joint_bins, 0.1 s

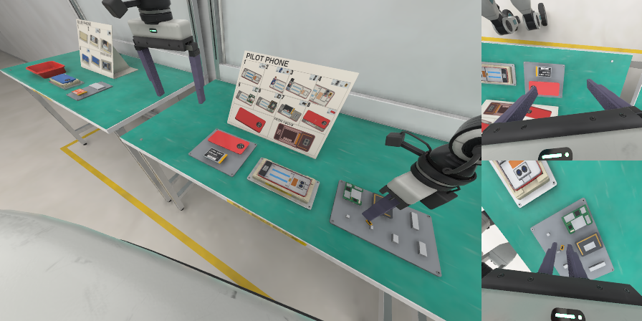R joints 109 55 -115 113 -84 77 14, 420 -258 52, 0 1 -100, 65 -76 0, 25. L joints -48 138 52 75 121 -92 23, 519 334 236, 0 0 -100, 0 100 0, 128. Torso joints 298. Base. Camera 144 24 464, 62 20 -76, 31 -95 0

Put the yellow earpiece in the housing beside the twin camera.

127 130 127 129 127 126 131 51 128 128 128 128 128 128 128 255 128 128 128 128
